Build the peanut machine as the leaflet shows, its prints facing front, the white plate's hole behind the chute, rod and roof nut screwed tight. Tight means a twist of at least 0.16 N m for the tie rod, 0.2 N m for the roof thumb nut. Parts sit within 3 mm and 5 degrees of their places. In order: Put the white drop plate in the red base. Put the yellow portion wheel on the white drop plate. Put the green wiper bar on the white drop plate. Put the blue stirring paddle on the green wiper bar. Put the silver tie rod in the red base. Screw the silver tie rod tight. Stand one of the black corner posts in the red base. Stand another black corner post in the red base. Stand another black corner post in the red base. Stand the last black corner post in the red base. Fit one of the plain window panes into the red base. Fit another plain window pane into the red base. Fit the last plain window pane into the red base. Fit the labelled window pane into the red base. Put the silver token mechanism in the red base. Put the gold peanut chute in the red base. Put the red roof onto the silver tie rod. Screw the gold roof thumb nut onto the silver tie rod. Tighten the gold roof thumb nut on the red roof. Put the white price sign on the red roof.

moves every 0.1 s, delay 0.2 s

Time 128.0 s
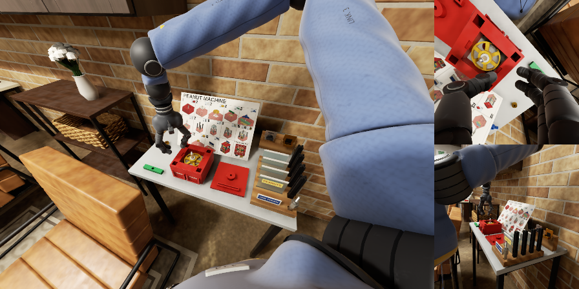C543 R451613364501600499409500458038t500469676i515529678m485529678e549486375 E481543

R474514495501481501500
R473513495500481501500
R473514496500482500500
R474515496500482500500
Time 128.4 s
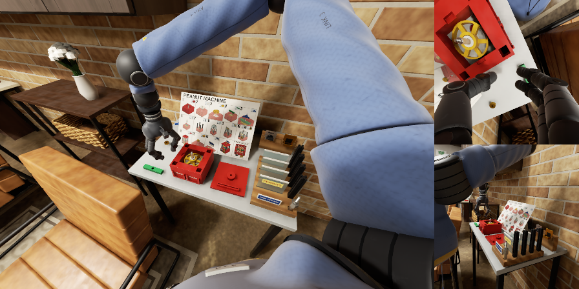C543 R440619362500600500425500434038t500469676i515529678m485529678e536488374 E481543

R474515495500481501500e472507498
R475514495501481501500
R475513494501482501500
R479511495500485501500
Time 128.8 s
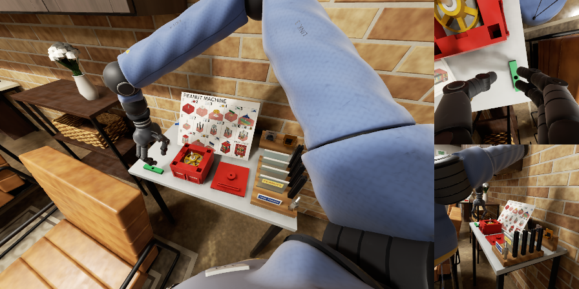C543 R427627360500600500451500413038t500469676i515529678m485529678e523490373 E481543

R484509497500488501500
R491504498
hold
R500499499500500500500
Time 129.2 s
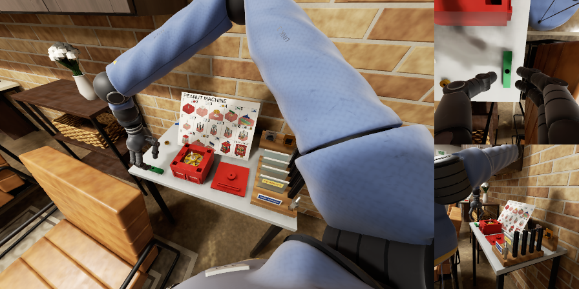C543 R420631359500600500466500406038t500469676i515529678m485529678e516493372 E481543

R500499499
hold
hold
R499508499501500500500
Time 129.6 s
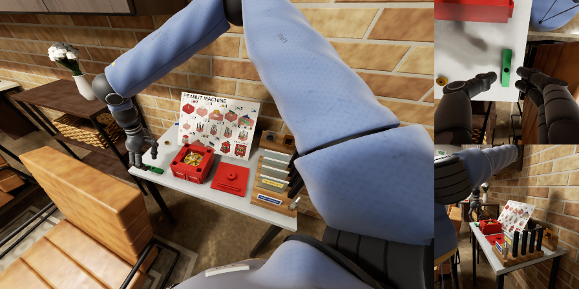C543 R420631359500600499466499406038t500469676i515529678m485529678e516493372 E481543

R499518499
R499521500e493514504
R499518500e494512503
R499516498e495512504
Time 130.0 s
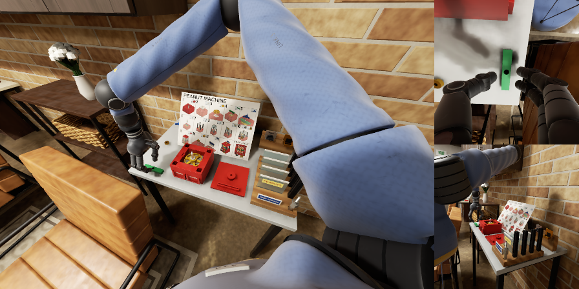C543 R420637360500600500466500406038t500469676i515529678m485529678e514497373 E481543

R500514498
R500510499
R499507499
R499503499
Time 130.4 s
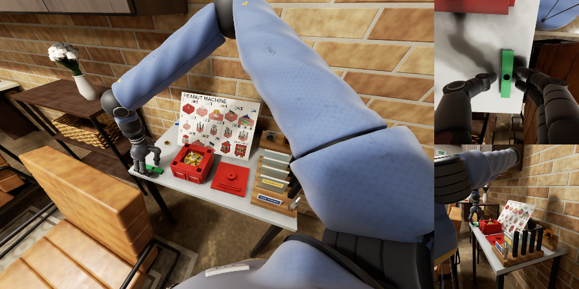C543 R420644359500600500466500406038t500469676i515529678m485529677e512501374 E481543

Rt500500501i500501501m500501501
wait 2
R499501499t500504500i500497500m500497500
R499499499t500512500i500488500m500489500
R499498499t500512500m500488500
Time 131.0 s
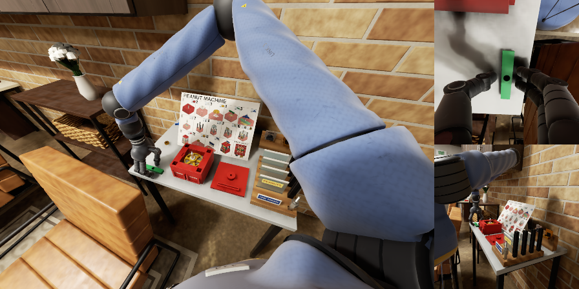C543 R420644360500600500466500406035t500471677i515528678m485528678e512501375 E481543

Rt500511500i500489500m500489500
Rt500506498i500496499m500496499
Rt500512494i500492496m500493496
Rt500516492i500488495m500489495
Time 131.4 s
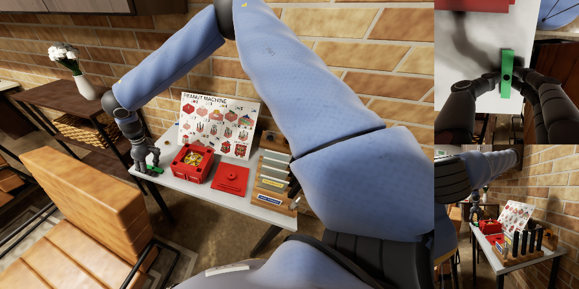C543 R420644360500600500466500406018t500479678i515520679m485520679e512501374 E481543

R500499499i500488495
Rt500516494i500486495m500486496
R500497499m500486495
R501488499
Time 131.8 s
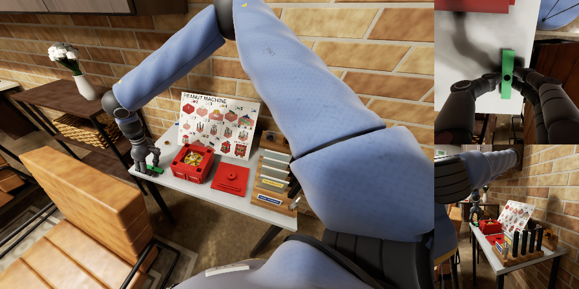C543 R420644360500600500466500406016t500481676i515520678m485520678e512501375 E481543

R504477500
R510465503e518477495
R517458505500499500500e526471494
R524456505e533472495
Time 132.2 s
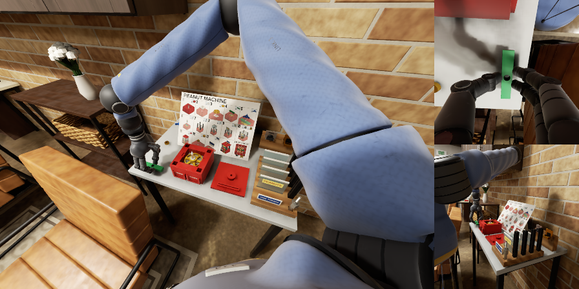C543 R422635360500600500466500406016t500481676i515519678m485519678e517494373 E481543

R530458504e538474495
R536463502e542477495
R541468501e546480495
R546475500500499500500e549484496
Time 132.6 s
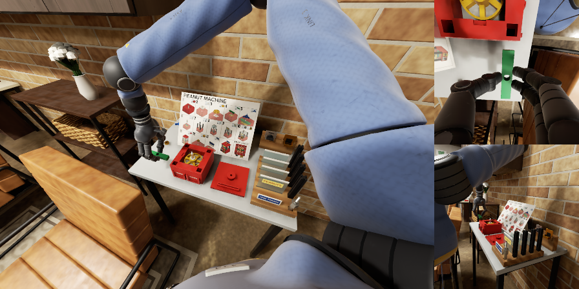C543 R435617363499600501467500405016t500481676i515519678m485519678e534482371 E481543

R549481499e551488496
R550486498e549493496
R547489498e547496496
R541493499e540498496
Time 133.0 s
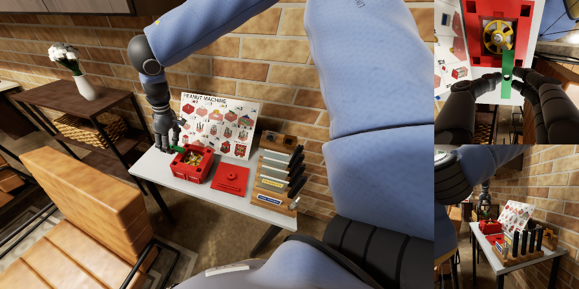C543 R456608363498600501468500405016t500481676i515519678m485519678e557476369 E481543

R532497499e531501497
R518505499e515506501
R505511499e501508505
R499509499
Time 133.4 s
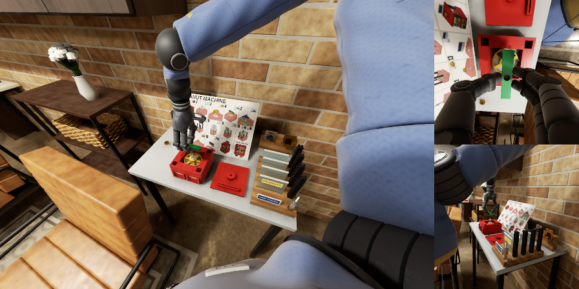C543 R470608363498600501468500405016t500481676i515519678m485519678e570475367 E481543

hold
hold
hold
hold
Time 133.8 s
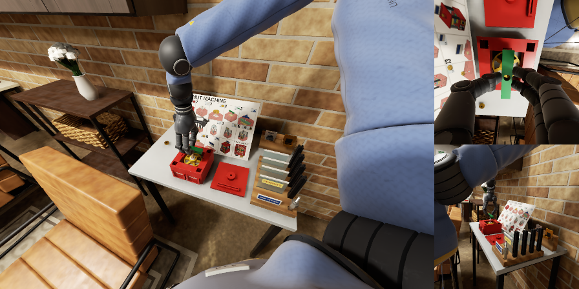C543 R470610363499600501468500405016t500481676i515519678m485519678e570477368 E481543

hold
R499502500498500499500
R499504500497500499500
R499506500
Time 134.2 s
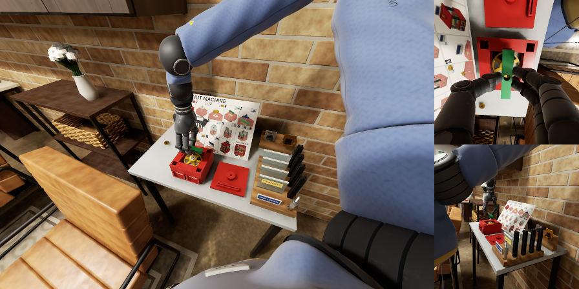C543 R470611363499600499468499405016t500481676i515519678m485519678e569477369 E481543

R499506499
R499506499
R500505499
R500503499
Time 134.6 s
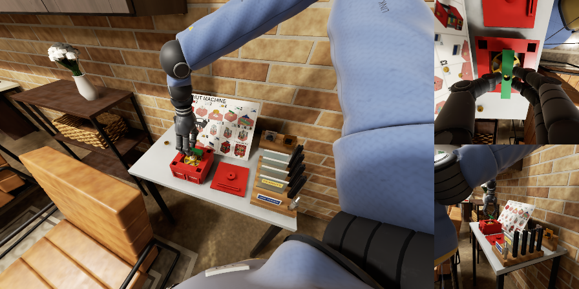C543 R470614364500600498468498405016t500481676i515519678m485519678e568480370 E481543

hold
hold
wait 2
R499501498
R499502498
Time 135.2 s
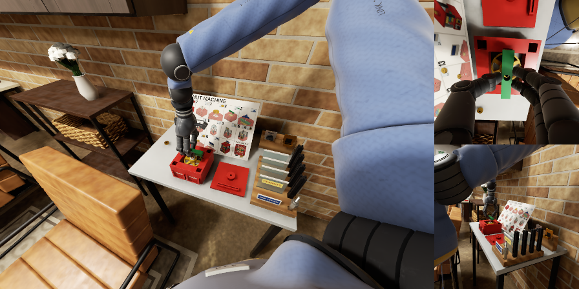C543 R470615364500600498468498405016t500481676i515519678m485519678e568480371 E481543

R500503499
R500503499
R499503499
R499503498
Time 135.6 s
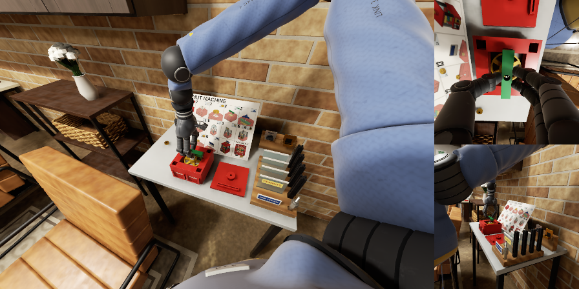C543 R470617364500600498468498405016t500481676i515519678m485519678e568482371 E481543

hold
hold
hold
R499502499
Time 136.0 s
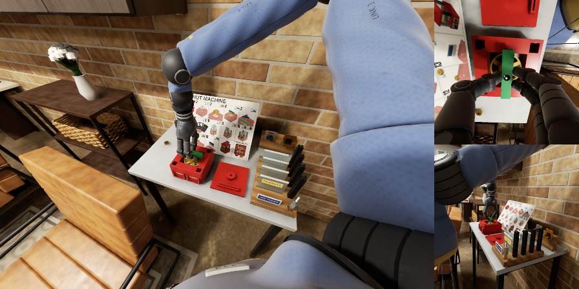C543 R470618363500600498468498405016t500480676i515519678m485519678e568482372 E481543

R499505499
R499506499
R500505499e500503502
R500504498e500503501
R499503498e500504502
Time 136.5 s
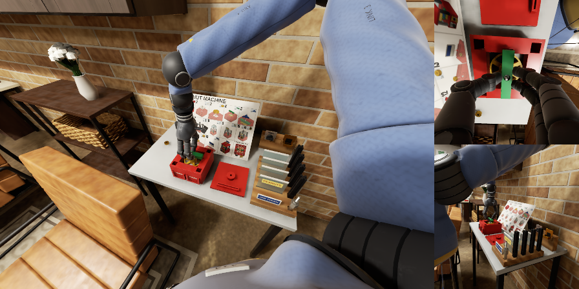C543 R470620364500600498468498405016t500480676i515519678m485519678e567484373 E481543

hold
hold
hold
hold
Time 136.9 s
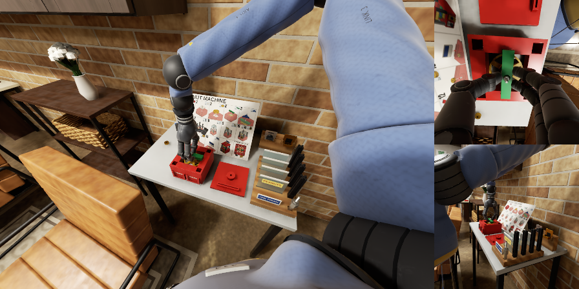C543 R470622364500600498468498405016t500480676i515519678m485519678e566484373 E481543

hold
R499501499499500500500
R499503499
R500503499499500500500
R500502499
R499503499
R499503499
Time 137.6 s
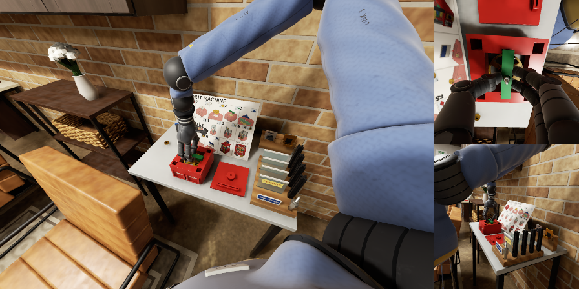C543 R470623364500600496468496405016t500480676i515519678m485519678e567486374 E481543

hold
hold
hold
hold
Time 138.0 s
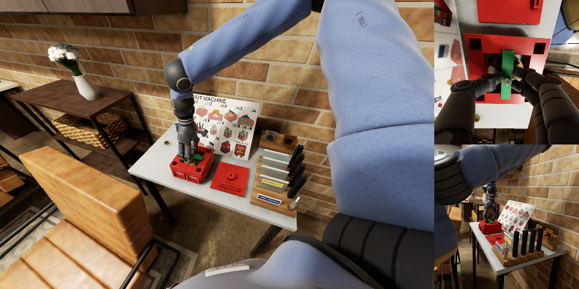C543 R470624364500600496468496405016t500480676i515519678m485519678e566486374 E481543

hold
Rt500508498i500493498m500493498
Rt500499500i500499500m500499500
Rt500499500i500501500m500501500
Rt500498500i500503500m500503500
Rt500497500i500504500m500504500
R499497499t500492500i500508500m500508500
R499486498t500491500i500508500m500508500
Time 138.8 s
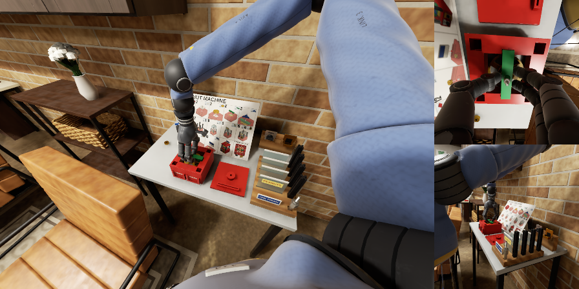C543 R470624364500600496468496405024t500477676i515523678m485523678e566486374 E481543

R498473499e506485491
R492468504500503500500e501483490
R483471512500506499500
R471484523501510499500
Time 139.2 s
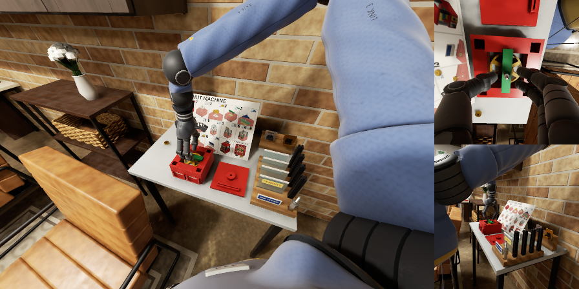C543 R469615365499600496466496406039t500469677i515530678m485530678e567481371 E481543

R462497532501514500500
R459505536500515500500e464513509
R460506537501515500500e462513507
R461507536502515500500e463515507
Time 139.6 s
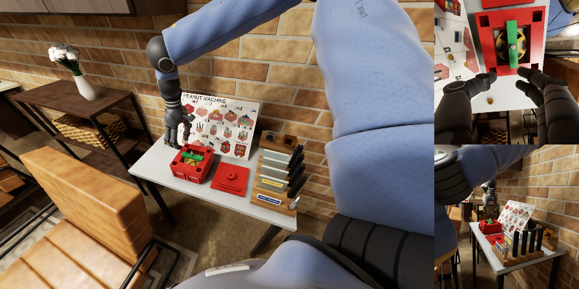C543 R454613378500600496449496414039t500469676i515530678m485530678e555482373 E481543

R463508537502514500500e464518508
R465509540502514500500e464520508
R467510543502515500500e465522507
R470510545502516500500e466522505
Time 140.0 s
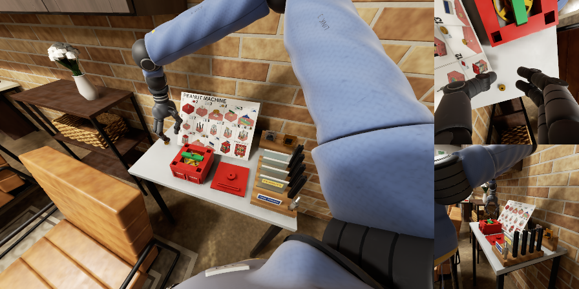C543 R438616395500600497432498427039t500469676i515530678m485530678e538489375 E481543

R474510546502517500500e467523504
R481509548502518500500e470524504
R487509551502518500500e473525504
R495509553502517500500
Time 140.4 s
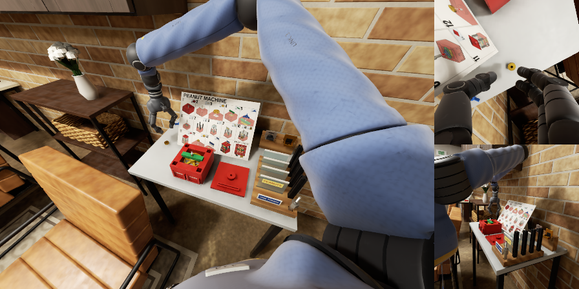C543 R427620415500600498415499447039t500469676i515530678m485530678e524498376 E481543

R502510553502517500500
R510512550502516500500
R515512547502514500500
R516511540502512499500
